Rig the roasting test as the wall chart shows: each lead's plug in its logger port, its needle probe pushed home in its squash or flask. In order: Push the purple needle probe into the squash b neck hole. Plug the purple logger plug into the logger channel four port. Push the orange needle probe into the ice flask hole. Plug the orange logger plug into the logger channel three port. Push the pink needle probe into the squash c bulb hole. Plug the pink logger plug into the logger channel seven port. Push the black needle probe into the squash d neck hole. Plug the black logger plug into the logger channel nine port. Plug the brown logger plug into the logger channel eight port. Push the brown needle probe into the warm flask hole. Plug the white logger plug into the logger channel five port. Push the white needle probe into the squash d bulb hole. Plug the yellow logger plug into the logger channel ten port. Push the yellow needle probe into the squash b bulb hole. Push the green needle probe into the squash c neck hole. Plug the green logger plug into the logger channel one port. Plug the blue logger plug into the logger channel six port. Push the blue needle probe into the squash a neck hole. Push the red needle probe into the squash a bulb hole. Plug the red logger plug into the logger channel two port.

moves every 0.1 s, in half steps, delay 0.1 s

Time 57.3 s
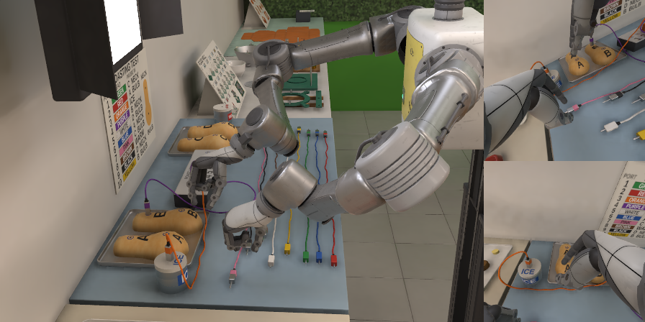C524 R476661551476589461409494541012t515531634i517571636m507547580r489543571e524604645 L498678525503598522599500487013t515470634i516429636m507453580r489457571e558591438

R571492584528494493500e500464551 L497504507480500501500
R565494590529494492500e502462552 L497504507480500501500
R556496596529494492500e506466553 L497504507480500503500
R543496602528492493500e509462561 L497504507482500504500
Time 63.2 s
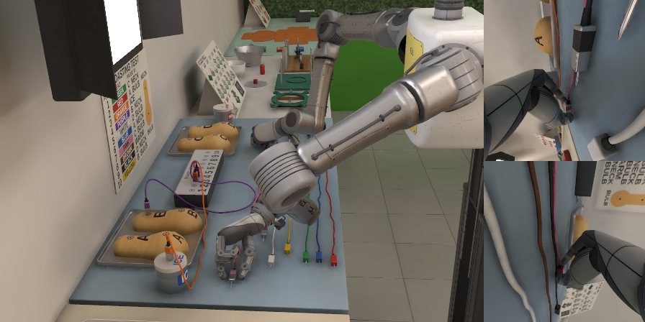C524 R515699729494557582400500492011t515531634i517570636m506547580r489543571e580598727 L490700529490557418599500487012t515469634i516430636m507453580r489457571e519620494

Rt501506500i500494500 Lt501495500i501507500
Rt501506500i500494500 Lt501495500i501507500
Rt501507500i500494500 Lt500499499i500503499
Rt502508499i501494500 Lt501491497i502510496m500500499r500500499
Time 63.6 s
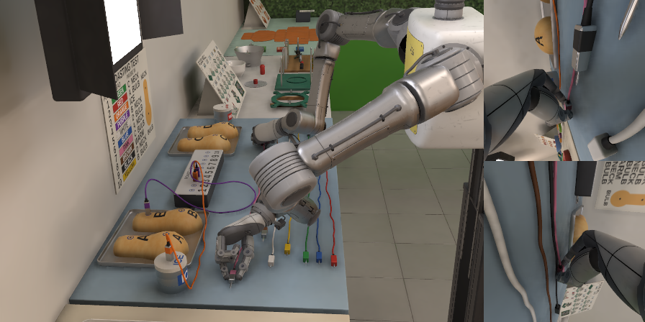C524 R515699729494557582400501492005t516534635i517563636m506547580r489543571e580598727 L490699529490557418599500487003t516464635i517437637m507453580r489457571e519620494

Rt501509498i501493498 Lt502482494i503517493m500500496r500500497
R500500500t502519494i503484494m501500498r500501498 Lt501486496i502512496
Rt503527490i504476490m501500496r500500497 Lt501490497i502510497m500500497r500500497
R501498498t504529489i505475489r500500497 L502498501t501490497m500500497r500500497
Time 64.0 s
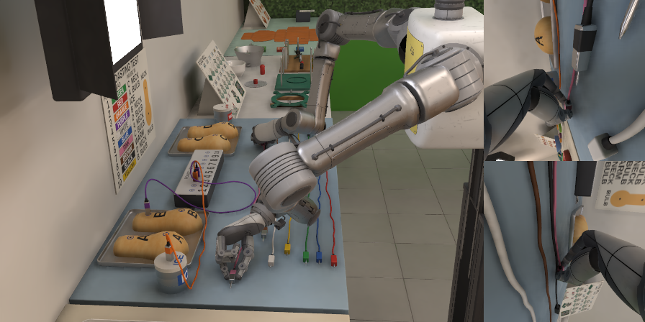C524 R515699729494557582400501492002t516536635i518560636m507547579r489544570e580598727 L490699529490557418599500487002t516463634i517438636m507453576r489457569e519620494

R501486492t503528490m500500497r500500497 L502488505t501490497m500500497r500500497
R502472484t503527490m500500497r500500497 L502474511t501488496i501513495m500500497r500500497
R502450473497500501500t503528490m500500497r500500497 L505454521502500501500t501490497i501511496m500500497r500499497
R500434466493500502500t503528490m500500497r500501497e506460507 L508442531506498500500t501490497m500500497r500499497e486472508
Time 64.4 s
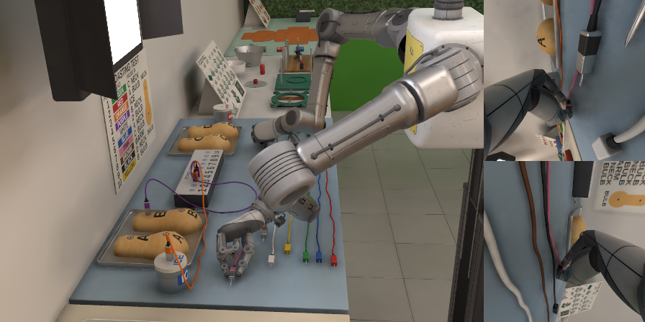C524 R515697727494557582400500492001t516537635i517561636m507547575r489544566e580597727 L490697530490557418599500487002t516463634i518438636m507453573r489457565e518619494

R491432460483502500500t503528490m500500497r500501497e510448508 L510444536517498500500t501490497i502510497m500500497r500499497
R480436456472502500500t503527489m500500497r500501497e512448509 L513456539525496501500t501487496i502512496m500500497r500499498
R472440455468504501500t503527489m500500497r500501497 L513468539532496501500t502485495i502514494m500499498r500499498
R472444455463504501500t503527489m500501497 L513474539534496500500t501488496i501512495m500499498r500499499
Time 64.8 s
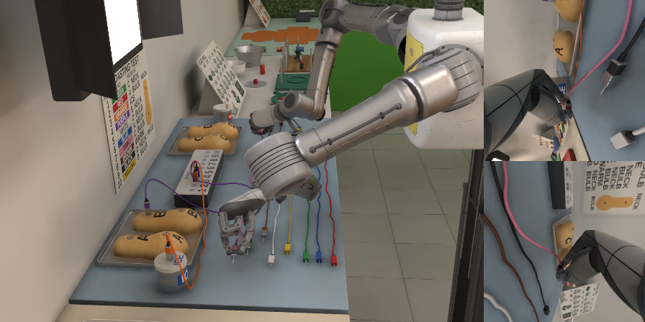C524 R513684719494567574400499493001t516537635i517561636m507547571r489545563e583587729 L492687538491566425599502489002t516463634i518438636m507452569r489455562e517614493

R474448456461504501500t503527490r500501499 L514478537534496500500t501489497i501511496r500499499
R473446458463504501500t503527490m500501499 L515478535534494500500t501490497i502510497
R470446459463504501500t503527490 L516478538536496501500t501490497
R470446459463504501500t503527490 L515478535536496501500t501490497e507498481
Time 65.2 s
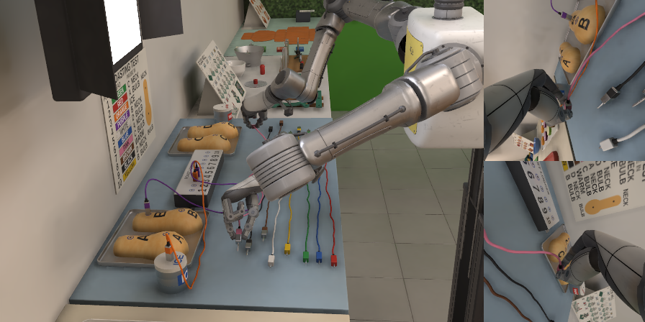C524 R506673708496586552400497497001t516537635i517561636m507548568r489546561e588577731 L495682549493584446600504494002t516463634i517438636m507451567r489454560e519614488

R470450459463504501500t503527490 L515478535536496501500
R470454459463504501500t503527490 L515480535534496500500t501490497
R468458460461504501500t503527490e496476494 L515480535534496500500t501490497
R463464461461504501500t503527490e489480494 L513480535536496501500t501490497
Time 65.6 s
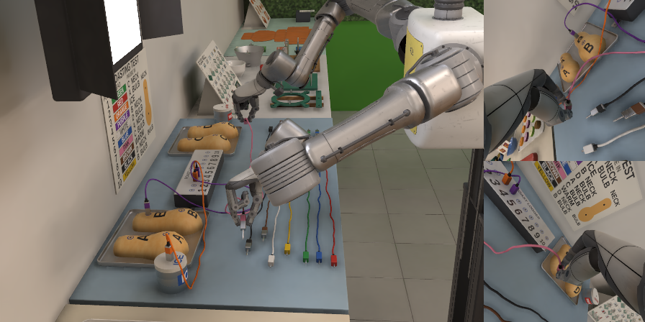C524 R500665700496595530400496501001t516537635i517561636m507548568r489546561e590572731 L497679557494594466600505497002t516463634i518438636m507451567r489454560e520615485

R459468461463504501500t503527490e487488495 L515480535536496501500t501490497
R457474461463504501500t503527490e479496492 L515480535536496501500t501489497i501512496
R455482462463504503500t503527490e472502490 L515482535536496501500t501490497i501510496
R452486463463504503500t503527490e471508491 L515482535536496501500t501489497i501511496
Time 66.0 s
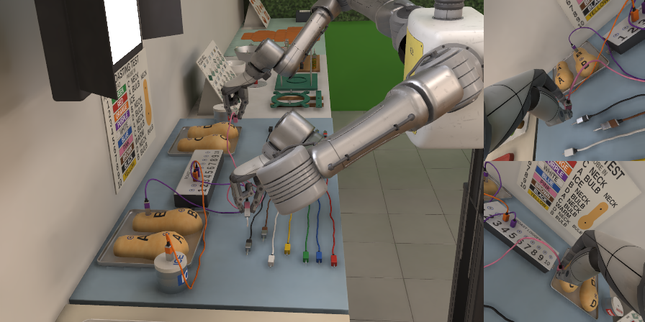C524 R490658690496600500400496505001t516537635i517561636m507548568r489546561e586569729 L500675567495600494600505502002t516463634i517438636m507451567r489454560e523618481

R450492462463504501500t503527490e464514489 L515480535536496501500i502511496
R448498461463504501500t503527490e457516484 L515482535536496501500t501486496i502513496
R446500463463504501500t503527490e455520483 L515482535536496501500t502484495i503516495
R443502464463504503500t503527490e455526483 L516482536536496501500t502482494i503518493
